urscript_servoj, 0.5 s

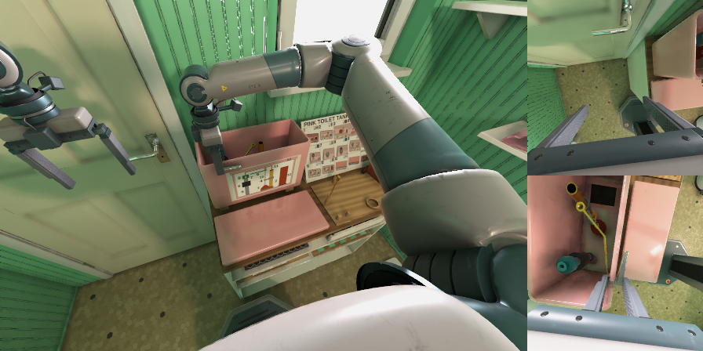R joints 102 20 -99 102 -80 83 -9, 569 -27 1053, 0 0 -100, -100 1 0, 34. L joints 105 49 -89 110 -77 98 -118, 554 264 1134, 0 0 -100, 0 -100 0, 128. Torso joints 749. Base. Head -20 48. Camera 131 -25 1472, 63 -23 -75, -34 -94 0
servoj([1.7837, 0.3463, -1.7202, 1.7795, -1.3975, 1.4519, -0.1536]) # right
rq_move(187) # right
servoj([1.8329, 0.8570, -1.5612, 1.9254, -1.3380, 1.7038, -2.0557]) # left
rq_move(0) # left
set_torso([0.749])
set_base([0.000, 0.000, 0.0000])
set_head([-0.3475, 0.8382])

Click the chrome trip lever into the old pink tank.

servoj([1.7761, 0.3444, -1.7242, 1.7786, -1.4050, 1.4502, -0.1537]) # right
rq_move(206) # right
servoj([1.8328, 0.8564, -1.5613, 1.9243, -1.3380, 1.7039, -2.0561]) # left
set_base([0.000, 0.000, -0.0004])
